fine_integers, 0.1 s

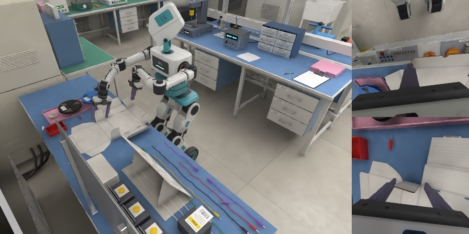R 679 -72 834, 33 -1 -94, -94 2 -33, 99. L 387 -65 880, 22 -14 -97, 3 99 -14, 0. Base. Camera 1125 1333 1909, -51 -60 -62, -76 65 0
67850,-7227,83409,-20189,20614,-3568,9853,38672,-6503,88021,200,29127,-2107,0,0,0,0

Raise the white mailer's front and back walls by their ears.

67854,-7098,82273,-20120,20558,-3625,9970,41786,-6372,88795,41,28252,-1979,22,25,3,1
